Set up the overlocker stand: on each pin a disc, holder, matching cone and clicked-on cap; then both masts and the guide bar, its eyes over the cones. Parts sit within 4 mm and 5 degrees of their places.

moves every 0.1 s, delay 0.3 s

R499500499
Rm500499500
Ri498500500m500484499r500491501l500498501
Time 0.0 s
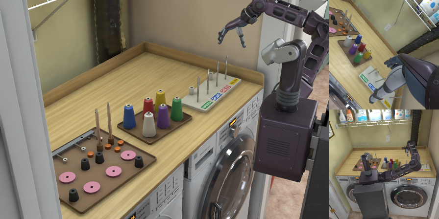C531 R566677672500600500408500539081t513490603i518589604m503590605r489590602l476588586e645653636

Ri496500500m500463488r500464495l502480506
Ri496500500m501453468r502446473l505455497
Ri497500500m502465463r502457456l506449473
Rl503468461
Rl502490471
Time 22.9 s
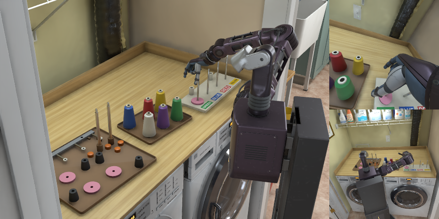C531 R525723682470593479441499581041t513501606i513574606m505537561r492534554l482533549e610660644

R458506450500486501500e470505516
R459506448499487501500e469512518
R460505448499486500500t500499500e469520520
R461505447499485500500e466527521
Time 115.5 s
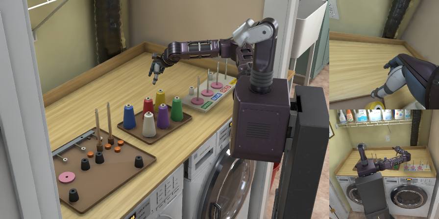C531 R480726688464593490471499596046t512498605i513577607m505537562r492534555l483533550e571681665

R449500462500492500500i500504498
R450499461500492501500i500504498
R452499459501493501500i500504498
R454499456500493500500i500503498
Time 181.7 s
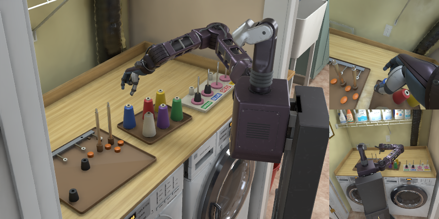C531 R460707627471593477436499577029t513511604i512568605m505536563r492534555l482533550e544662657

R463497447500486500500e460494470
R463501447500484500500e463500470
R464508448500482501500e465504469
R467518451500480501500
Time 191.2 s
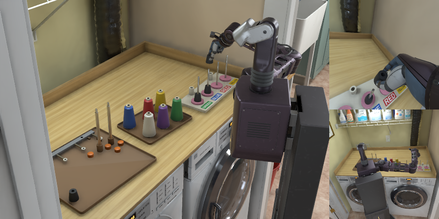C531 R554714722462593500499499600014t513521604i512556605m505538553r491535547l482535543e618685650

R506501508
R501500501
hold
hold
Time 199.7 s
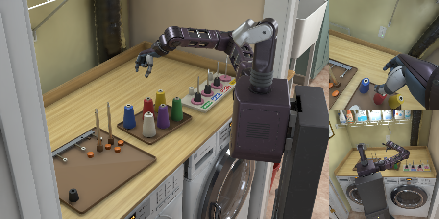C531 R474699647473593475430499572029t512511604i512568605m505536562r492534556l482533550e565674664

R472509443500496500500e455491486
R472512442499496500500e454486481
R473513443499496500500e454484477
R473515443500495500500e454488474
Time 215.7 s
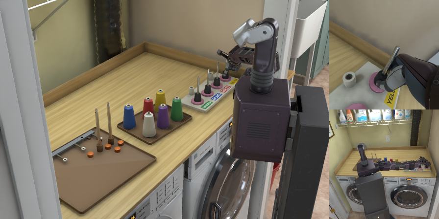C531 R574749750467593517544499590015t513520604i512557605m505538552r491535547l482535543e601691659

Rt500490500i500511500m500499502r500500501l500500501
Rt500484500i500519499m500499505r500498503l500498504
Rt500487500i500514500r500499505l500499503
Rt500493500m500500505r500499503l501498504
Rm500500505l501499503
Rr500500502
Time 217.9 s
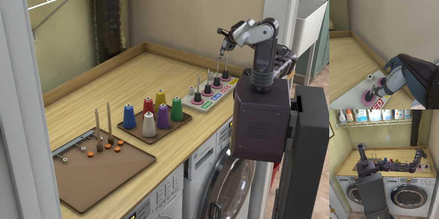C531 R562715732462592506513499599040t513504604i512575605m505537562r491534555l482533550e615688652

R463504456499480501500e501507498
R464505458499479501500
R464507458499480501500
R463509456499481502500
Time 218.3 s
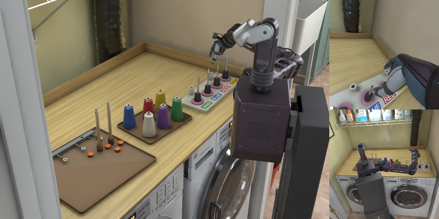C531 R548713712461592496486499599040t513504604i512575605m505537562r491534555l482533550e620690648

R463512454499482501500
R464513453500481501500e493504504
R466513454500480501500
R469513457500479501500
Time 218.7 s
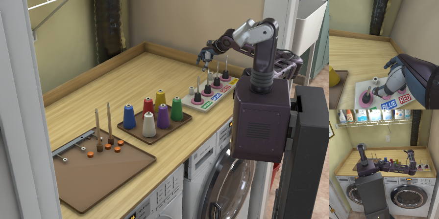C531 R537716699462592487465499594040t513504604i512575605m505537562r491534555l482533550e619690649

R471513459499480501500
R472514460499481501500e488500508
R475513463500484501500
R480510470500488501500
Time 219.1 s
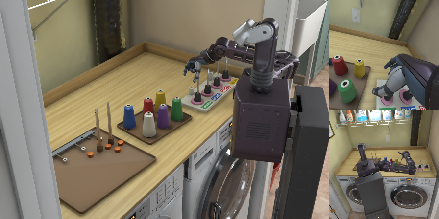C531 R525721681466591478443499582040t513504604i512575605m505537562r491534555l482533550e617691650

R487506480500493500500
hold
hold
hold
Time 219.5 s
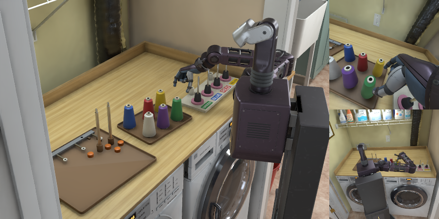C531 R515726667471591470426498567040t513504604i512575605m505537562r491534555l482533550e612690653

hold
R499500499
hold
hold
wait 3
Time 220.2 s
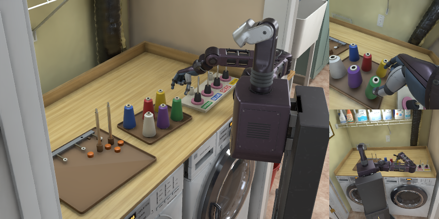C531 R514726666471591470425498566040t513504604i512575605m505537562r491534555l482533550e612690654

R497509497
R496518496500499501500
R495525495
R495525495e495503502
R496522495e495503502
R497516495e496504501
R498508497
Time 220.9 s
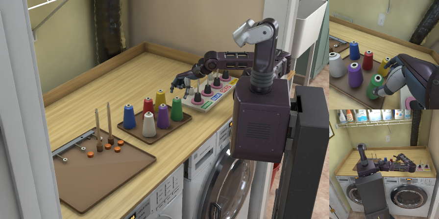C531 R513733665471591469424498565040t513504604i512575605m505537562r491534555l482533550e610690654

hold
hold
hold
hold
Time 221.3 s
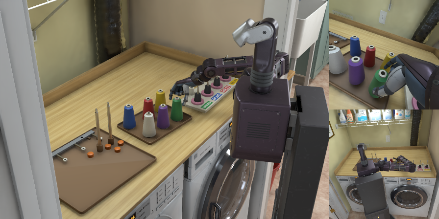C531 R512738664471591469424498565039t513504604i512575605m505537562r491534555l482533550e610691655

Rm500499501
R499501499
hold
Rm499500501
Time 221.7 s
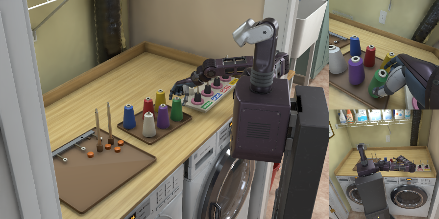C531 R512738664471591469424498565039t513504604i512575605m505537562r491534555l482533550e610691655

hold
hold
Rt500505500i500496500m500501500
hold
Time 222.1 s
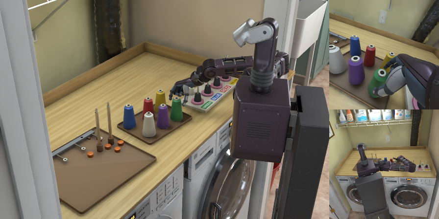C531 R512739664471591469424498565039t513504604i512575605m505536563r491534555l482533550e610691655

Rt500505500i500496500m501500499
Rt500504500i500496500
Rt500504500i500496500
Rt500504500i500495500
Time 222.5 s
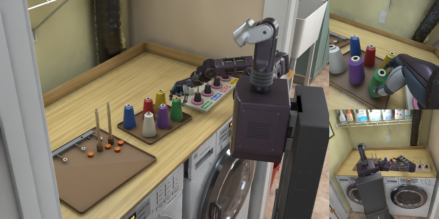C531 R512739664471591469424498565034t513508604i512572605m505537563r491534555l482533550e610691655

Rt500504500i500495500
Rt500504500i500495500
Rt500504500i500494500
Rt500504500i500494500
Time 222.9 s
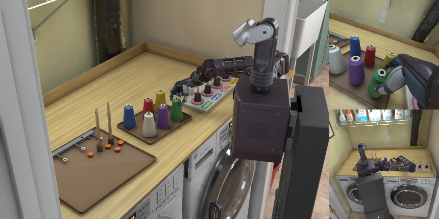C531 R512739664471591469424498565027t513512604i512567605m505536562r491534555l482533550e610691655

Rt500499500i500497500
Rt500504499i501495499
Rt501510499i502491498m500500498r500500498l501500498
Rt501515498i502487497m500500497
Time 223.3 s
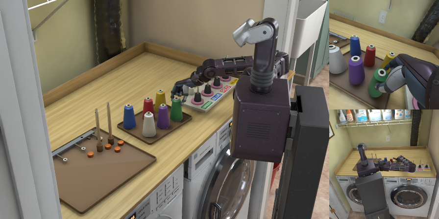C531 R512739664471591469424498565022t513514605i512562606m506536562r491534555l482533550e610691655

R499496499r500500497
R499490499t501515497i501485497m500500497l501500498
R503481502500501500500t501515497m500500497r500500498
R509474508499503500500i502485496r500500498l500500498
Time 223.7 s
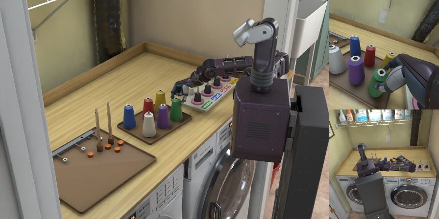C531 R512738664471591469424498565020t513516605i513561605m506536560r491534553l482533548e610691655

R516466516500506500500t501516497i502484496m500500497r500500498l500500498
R521459523500508500500r500500498e514502491
R522454526500510499500i502485496m500500497r500500498l500500498e511502493
R521450528500512499500r500501498e507500496
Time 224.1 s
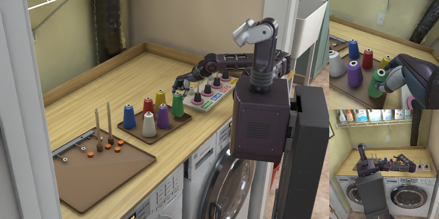C531 R514731666470590469426498567019t513516605i513560605m506536557r492534551l482533547e611690654

R518448528500513500500e501495500
R517449527500514500500m500501499r500501499l500501499
R520455528500514500500t501517496i502484496r500501499e502486501
R525468531500513499500e507482498
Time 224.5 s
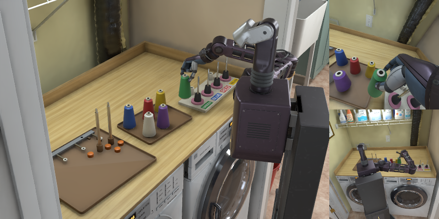C531 R523712678466591475437499578018t512517605i512559605m506536554r492534549l482533544e616690651

R527482530500511499500e512483494
R524494524500509500500
R516500515500506500500t502516496r500501499l500501499
R507501506
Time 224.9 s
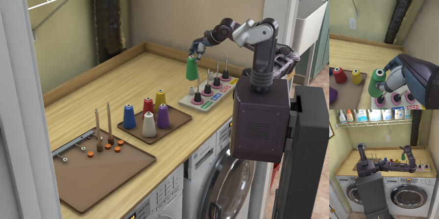C531 R532699689463591480451499587018t512518605i512559605m506537553r492535548l482534544e617684651

hold
hold
hold
R499500499
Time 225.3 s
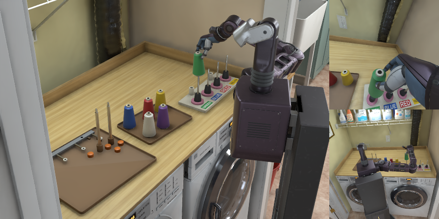C531 R536699694462591482456499590018t512518605i512559605m506537553r492536547l481535543e619683649

hold
hold
hold
hold
R501500500500500502500
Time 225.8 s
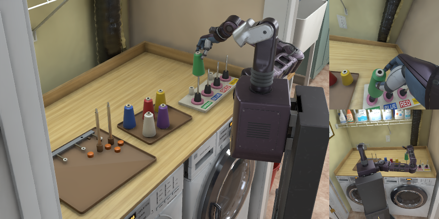C531 R536699694462591482456499590018t513518605i512559605m506537553r492536547l481535543e619683649

R503501501499500504500
R504502501499500506500
R504502501499500505500
hold
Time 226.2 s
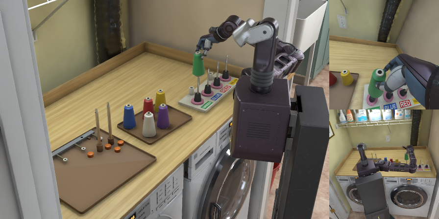C531 R537699694461590482456499590018t513518605i512559605m506537553r492536547l481535543e620684649

R500500499500500501500
hold
hold
hold
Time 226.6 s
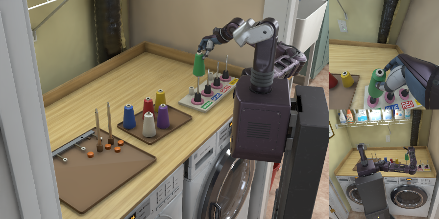C531 R538700695456588481456497590018t513518605i512559605m506537553r492536547l481535543e622686647

R499499499
hold
hold
hold
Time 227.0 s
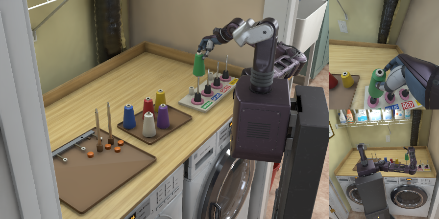C531 R538700695455587481456497590018t513518605i512559605m506537553r492536547l481535543e622686647

hold
R498501498
R497503498
R497506498
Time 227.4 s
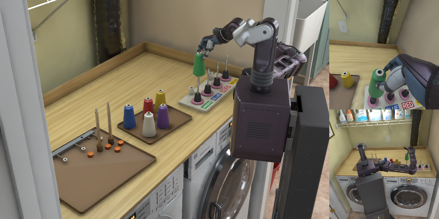C531 R538700695456587481456497590018t513518605i512559605m506537553r492536547l481535543e622686647

R499509498
R500512499499500501500
R501514500499500502500
R501519500499500502500
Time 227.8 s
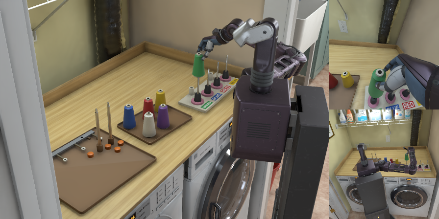C531 R537702694456587481456497590018t513518605i512559605m506537553r492536547l481535543e622686647

R501525499
R499531499e504511495
R499536499
R499538499
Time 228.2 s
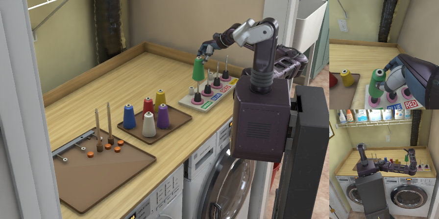C531 R538707695454586480456498590018t513518605i512559605m506537553r492536547l481535543e623687646

R499538499500500500500
R499534499
R499528499
R499520499e499508499
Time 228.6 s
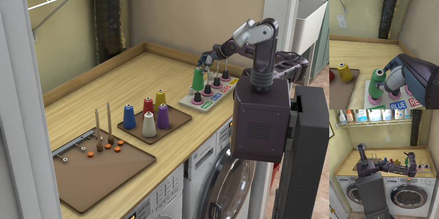C531 R538721695454586480456497590018t513518604i512559605m506537553r492536547l481535543e624691644

R499513498
R499507498
hold
hold
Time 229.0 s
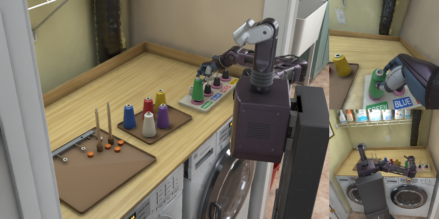C531 R538731695454586479456497590018t513518604i512559605m506537553r492536547l481535543e624693644

R499500499
hold
hold
Rt500508499i501492499
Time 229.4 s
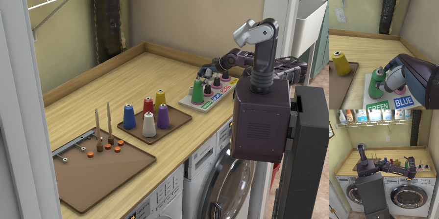C531 R538733695453586480456497590018t513518604i512559605m506537553r492536547l481535543e624694644

Rt500501500i500500501
Rt500498500i500502500
Rt500496500i500504500
Rt500490500i500510499m500500502r500500501l500500501
Rt500486499i501514499m500500505r500497503l501498502
Rt500491500i501510500m500499506r500498505l501498504
Rm500499506r500499503l500499503
R499500499i500501500m500500505r500500502l500500502
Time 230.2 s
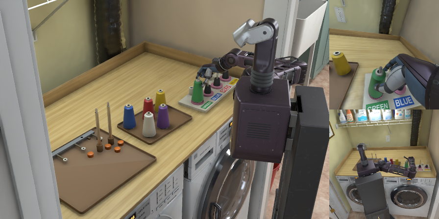C531 R538733695454586479456497590033t513508605i512570605m506537555r492535548l482534544e624694644

Rr500500502l500500503
R499494499
R498484499r500500502
R492474496500499500500r500500502l500500501
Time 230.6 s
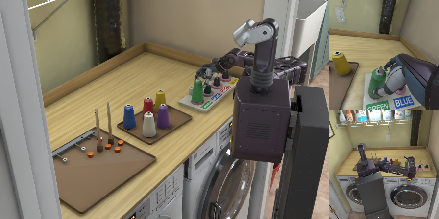C531 R538733695453586480456497590039t513504605i513575605m506537562r492534552l482533547e624694644

R482470492500496500500
R469469486501492499500r500500502
R457470482501488499500l501500501e475492521
R449473479501486498500
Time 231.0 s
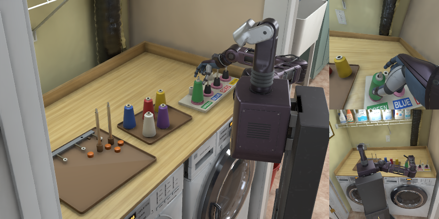C531 R537726694453586479455497589039t513504605i513575605m506537562r492534554l482533549e624692644

R445477477501485499500
R444485474502485498500
R444494472502485499500
R445504471502484499500
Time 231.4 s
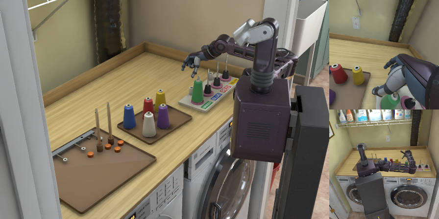C531 R519715686460587473440497580039t513504605i513575605m506537562r492534556l482533550e613687653

R447513470501482499500
R448518469501482499500
R450520468501483499500
R450518467501485499500
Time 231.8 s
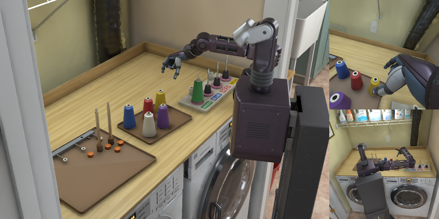C531 R499715676468589467425497566039t513504605i513575605m506537562r492534556l483533550e597682661

R450515466502485499500
R451512465502486499500
R453510465502486499500
R460508469501488499500e455494496
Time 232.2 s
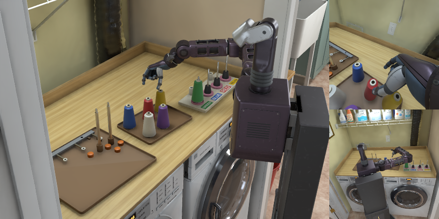C531 R480722664477590462412498548039t513504605i513575605m506537562r492534556l483533550e578678665

R470505476501491499500e464495495
R482503484e477495496
R492501492500498500500
R499499497
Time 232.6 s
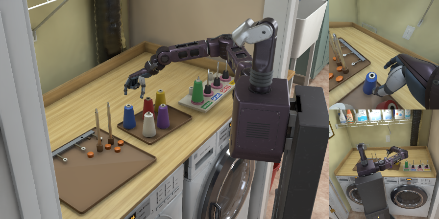C531 R465726652485591460406499533039t513504605i513575605m506537562r492534556l483533550e560676664

hold
hold
hold
hold
